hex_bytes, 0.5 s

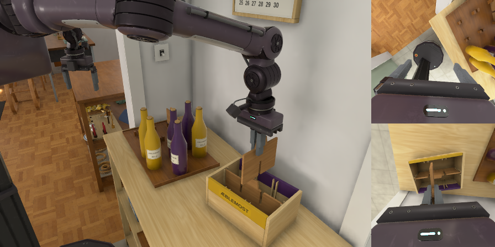R 183 408 612, 4 100 1, -59 2 80, 6. L -423 356 1016, 0 100 0, 98 0 -21, 110. Base. Camera 660, -1 47 88, 100 3 0

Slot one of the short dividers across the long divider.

7F769D88A7C6837751FFF7FD7FD7FF800800800000800800800
